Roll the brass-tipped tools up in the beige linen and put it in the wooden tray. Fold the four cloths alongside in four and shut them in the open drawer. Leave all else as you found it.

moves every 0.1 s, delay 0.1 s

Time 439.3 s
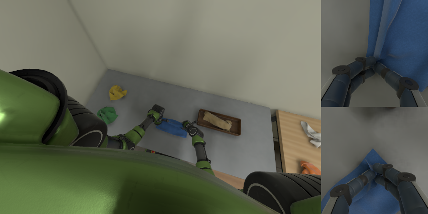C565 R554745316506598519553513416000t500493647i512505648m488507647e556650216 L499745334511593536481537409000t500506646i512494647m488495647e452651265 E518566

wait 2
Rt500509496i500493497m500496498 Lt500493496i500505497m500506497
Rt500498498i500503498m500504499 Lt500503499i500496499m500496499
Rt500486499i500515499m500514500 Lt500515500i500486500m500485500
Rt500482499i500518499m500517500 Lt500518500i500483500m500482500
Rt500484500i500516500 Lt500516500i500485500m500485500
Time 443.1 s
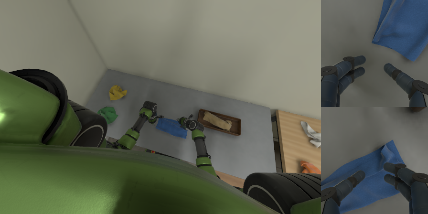C565 R545735318502599512575506434032t500475645i512524646m488524647e556650219 L487731333510594533498533406032t500525646i512476647m488476647e447650255 E518566

R478494506494480500500 L473487496497488496500
R479494505494480500500 L473488496497489497500
R480494505494482500500 L475489497498489497500
R483495504495484500500 L477490497498491498500
R487496503496488500500 L483492498499493498500
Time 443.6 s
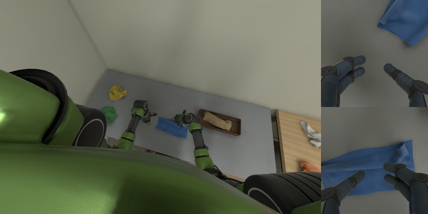C565 R535732321500600503592501460032t500475645i512524646m488524647e557651231 L475726331510595530517528406032t500525646i512476647m488476647e448649249 E518566

R491497502497492500500 L488494498499495499500
hold
R498499499499498500500
hold
L500499499
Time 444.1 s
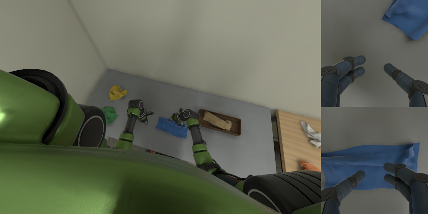C565 R532731322500600500595500469032t500475645i512524646m488524647e556651234 L471724331510595530523527406032t500525646i512476647m488476647e449649247 E518566

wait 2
R498501498t500497500i500503500m500502500
R496502497
R493506494t500498500i500502500m500502500
R490509491
R488514489
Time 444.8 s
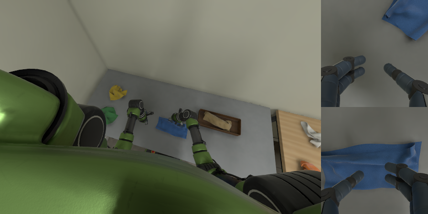C565 R531733321500600500595500469036t500472645i512526646m488526647e556651233 L471724331510595530522527406032t500525646i512476647m488476647e449649247 E518566

R487518488500500501500
R488521489
R491523491
R494523494
R497521495
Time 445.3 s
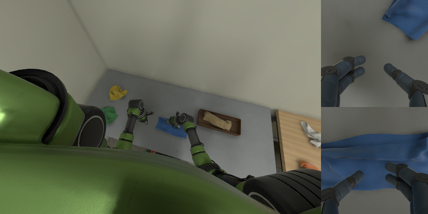C565 R526740317500600500595500469037t500472645i512526646m488526647e556651233 L471724331510595530522527406032t500525646i512476647m488476647e449649248 E518566

R498516497
R499511498
hold
hold
R500500499
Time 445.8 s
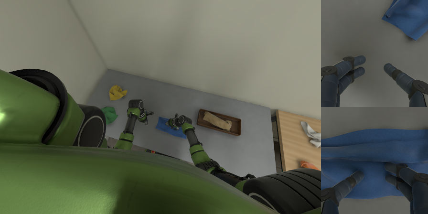C565 R525747316500600500595500469037t500472645i512526646m488526647e556651236 L471724331510595530522527406032t500525646i512476647m488476647e449649248 E518566

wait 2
R500500499
R500501499
R500502499
R500502499
R500502499
R500502499
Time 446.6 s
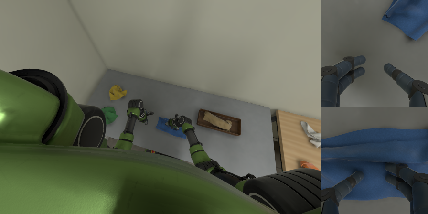C565 R525747316499600500595500469037t500472645i512526646m488526647e556650236 L471724331510595530522527406032t500525646i512476647m488476647e449649248 E518566

hold
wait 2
Rt500504500i500496500m500495500
hold
Rt500504500i500496500
Rt500504500i500496500m500495500
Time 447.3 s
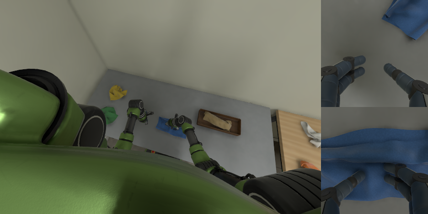C565 R525748317500600500595500469030t500475645i512523646m488523646e556650237 L471724331510595530522527406032t500525646i512476647m488476647e449649248 E518566

Rt500504500i500496500
Rt500504500i500496500m500496500
Rt500504500i500496500m500496500
Rt500504500i500496500m500496500
R501502498t500504500i500496500m500496500
